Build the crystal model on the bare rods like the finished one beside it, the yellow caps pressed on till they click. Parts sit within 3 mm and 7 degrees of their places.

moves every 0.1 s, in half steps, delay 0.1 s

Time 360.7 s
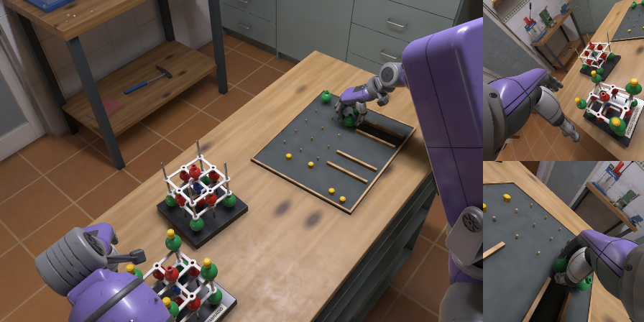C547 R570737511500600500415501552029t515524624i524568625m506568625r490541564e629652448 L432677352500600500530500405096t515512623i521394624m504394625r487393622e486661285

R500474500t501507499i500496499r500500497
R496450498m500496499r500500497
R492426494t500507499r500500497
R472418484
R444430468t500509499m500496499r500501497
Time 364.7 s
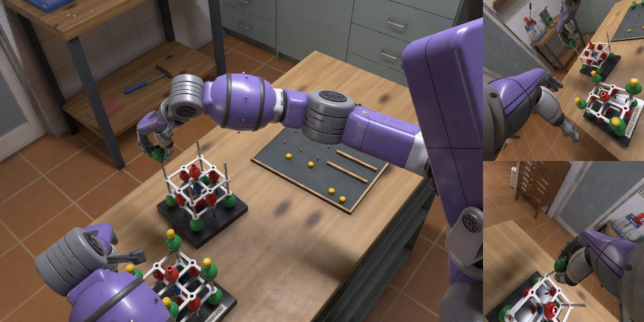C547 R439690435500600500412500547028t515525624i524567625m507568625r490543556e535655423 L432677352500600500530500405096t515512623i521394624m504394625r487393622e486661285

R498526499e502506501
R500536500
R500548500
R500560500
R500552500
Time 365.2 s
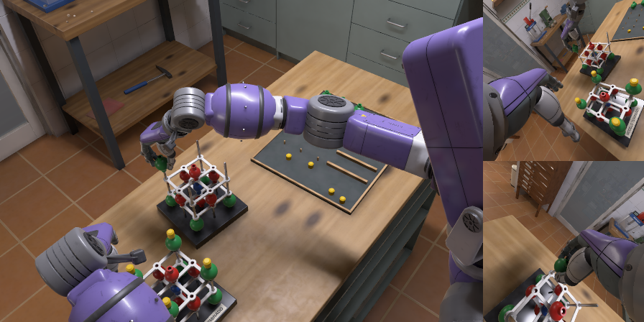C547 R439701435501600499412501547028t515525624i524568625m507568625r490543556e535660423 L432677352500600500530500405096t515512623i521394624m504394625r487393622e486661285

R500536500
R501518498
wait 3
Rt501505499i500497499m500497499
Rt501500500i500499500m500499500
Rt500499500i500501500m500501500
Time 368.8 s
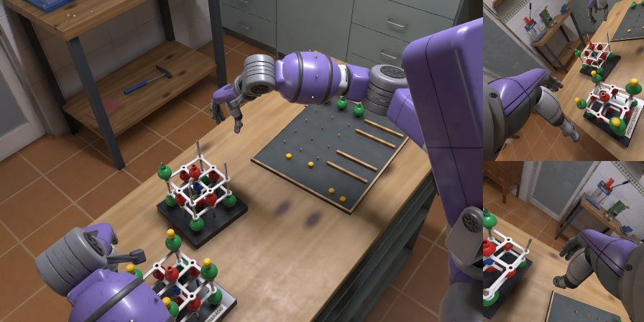C547 R483696468500600499431500572046t515516624i524578625m507578625r490540566e575660451 L432677352500600500530500405096t515512623i521394624m504394625r487393622e486661285

R569524554501516498500
R569524554500514500500
R569524554500514500500
R569522551500514500500
R569522551500514500500
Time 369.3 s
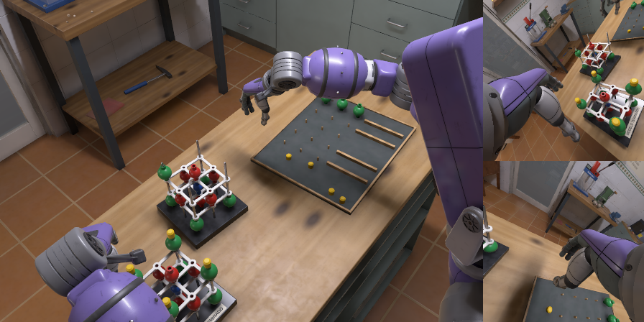C547 R502702482500600500441500581046t515516624i524578625m507578625r490540566e591661454 L432677352500600500530500405096t515512623i521394624m504394625r487393622e486661285

R568522553500514500500
R568524553500516500500
R571524555499516497500
R569524554500514500500
R568522553500514500500
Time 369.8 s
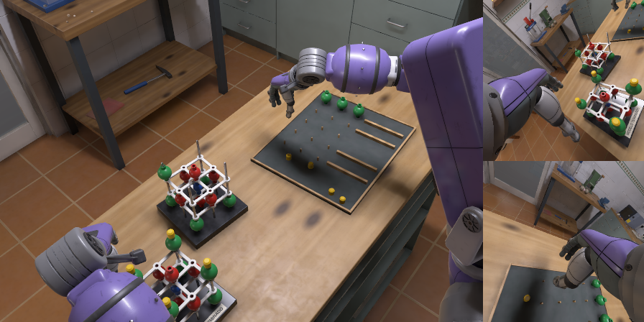C547 R520709497500600500453500588046t515516624i524578625m507578625r490540566e605659454 L432677352500600500530500405096t515512623i521394624m504394625r487393622e486661285

R569524551500514500500
R572524553500516500500
R569522554500516500500
R568522553501514498500
R569524554501514498500
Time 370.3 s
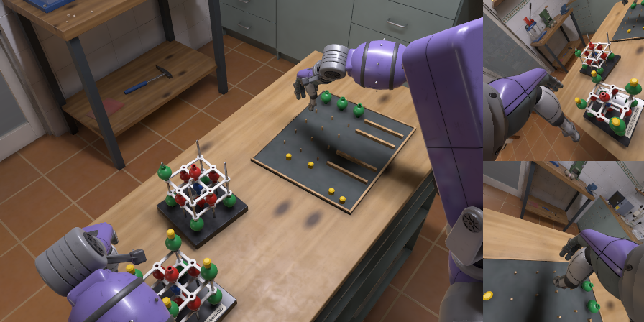C547 R538715511500600499465500594046t515516624i524578625m507578625r490540566e614656453 L432677352500600500530500405096t515512623i521394624m504394625r487393622e486661285

R569524554500514500500
R569522554500514500500
R570522552500516500500
R569522551500516500500
R567522550502514501500
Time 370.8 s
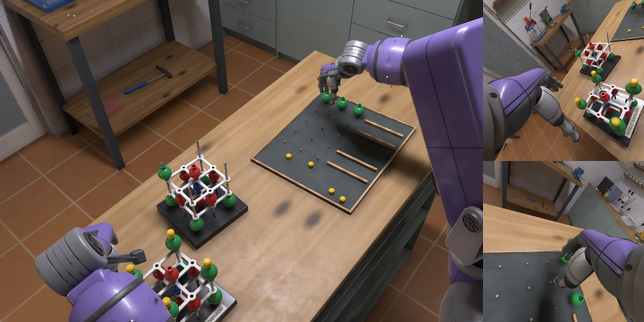C547 R559721526500600499480501598046t515516624i524578625m507578625r490540566e618655452 L432677352500600500530500405096t515512623i521394624m504394625r487393622e486661285

R558520546502512501500
R543516534500510500500
R526510519
R512504508501502498500
hold
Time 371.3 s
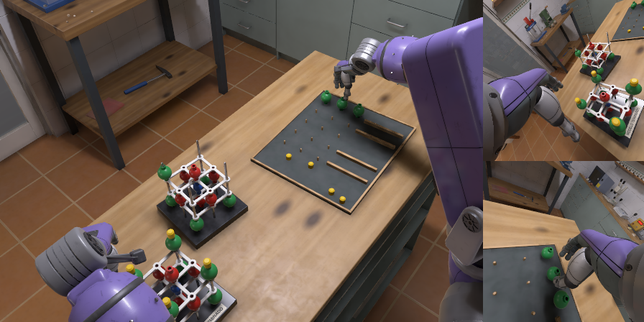C547 R567724532500600499485500599046t515516624i524578625m507578625r490540566e617656452 L432677352500600500530500405096t515512623i521394624m504394625r487393622e486661285

hold
R500512500
R501528498
R501544498
R501550498
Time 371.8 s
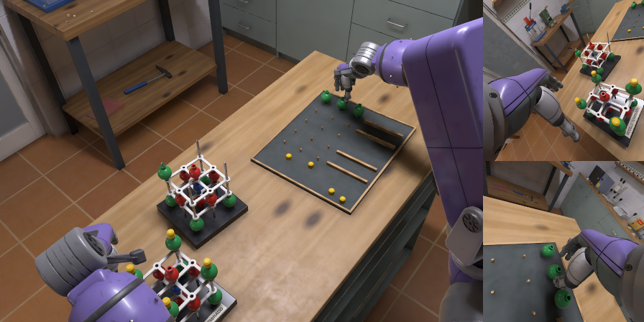C547 R567729532500600500485500599046t515516624i524578625m507578625r490540566e616658452 L432677352500600500530500405096t515512623i521394624m504394625r487393622e486661285

R500544500
R500532500
R500516500
hold
hold
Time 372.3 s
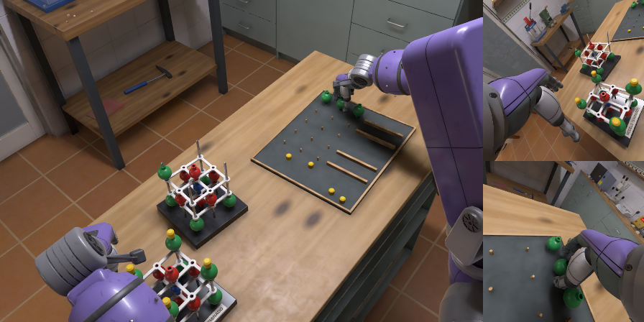C547 R567736532500600500485500599046t515516624i524578625m507578625r490540566e614660453 L432677352500600500530500405096t515512623i521394624m504394625r487393622e486661285

Rt500503500i500497500m500497500
Rt500505500i500495500m500495500
Rm500495500
Rt500504500i500495500m500495500
Rt500503500i500495500m500495500
Rt500503500i500495500m500495500
Rt500503500i500495500m500495500
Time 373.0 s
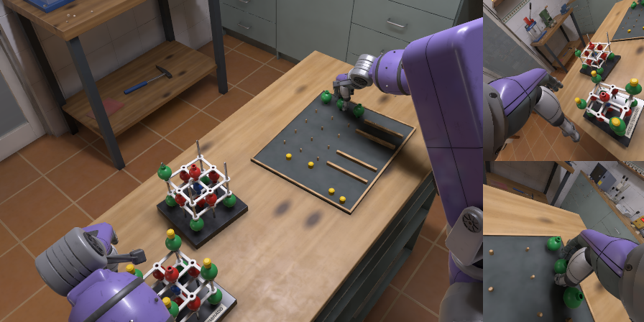C547 R567736532500600500485500599032t515522624i524570625m507570625r490540566e614660453 L432677352500600500530500405096t515512623i521394624m504394625r487393622e486661285

Rt500499500i500495500m500499500
Ri499495500
Rt500504500i499499500m500497499
Rt501509499i499497499m500495499r500500498
Rt501508499r500500497
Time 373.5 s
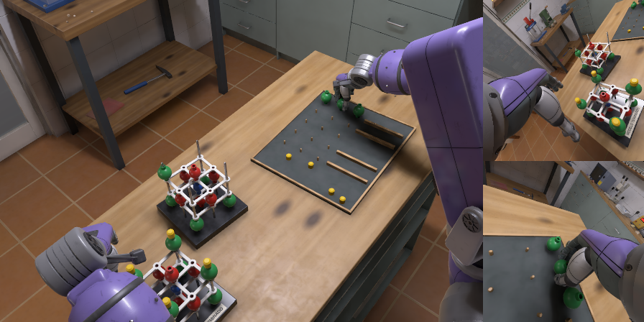C547 R567736532500600500485500599030t515522624i524566626m507568626r490540566e614660453 L432677352500600500530500405096t515512623i521394624m504394625r487393622e486661285

R500498500r500500497
R500484500t500508498m499496498r500500497
R498466499r500500497
R495438496r500500497
R488418488500498500500
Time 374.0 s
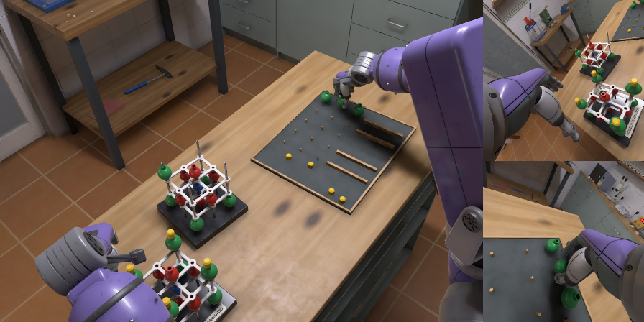C547 R567732532500600500485500599029t515523624i524566625m506567625r490540561e616658452 L432677352500600500530500405096t515512623i521394624m504394625r487393622e486661285

R470420465500494500500r500501497
R448440443500490500500i499496499
R434458430500486500500t501509499m500495499r500501498
R429468426500486500500t501510498i499495498r500501498
R429474423500486500500t501511498m500494498
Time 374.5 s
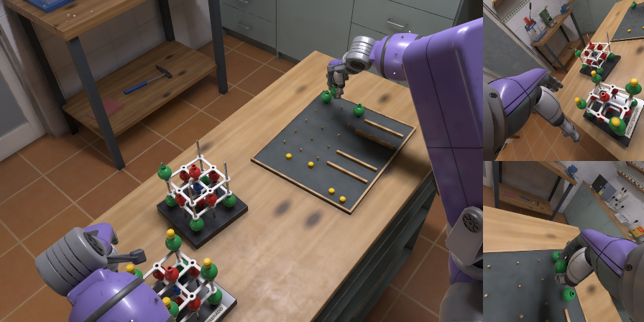C547 R555715519500600501477500597028t515523624i523566625m506567625r490542557e621652451 L432677352500600500530500405096t515512623i521394624m504394625r487393622e486661285

R427472422497484501500r500501499
R427472422497484501500
R427472422500486500500t500509498i500497499m500496498r500501500
R429474423500486500500t500508499i500497500m500496499
R427472422498486499500t500509498
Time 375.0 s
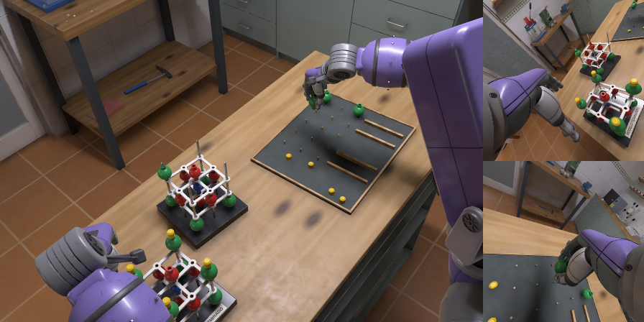C547 R536707499500600501465499594028t514523624i523565625m506567625r490543556e616654453 L432677352500600500530500405096t515512623i521394624m504394625r487393622e486661285

R427472422498484499500t501511498i500496499m500495499
R429474423500486500500m500494498
R427472422499486502500t501509498m500495498e444516506
R429472423500486500500t501507499i499497500m500496499
R429472423500484500500
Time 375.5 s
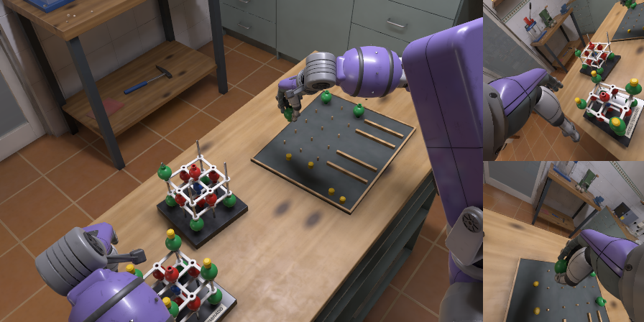C547 R517700478500600500453500588028t514523624i524565625m506567625r490543556e602660454 L432677352500600500530500405096t515512623i521394624m504394625r487393622e486661285

R427474422498484499500
R428472425498486499500
R427472422500486500500
R429472423500486500500e420502486
R427472422499486502500e419496483
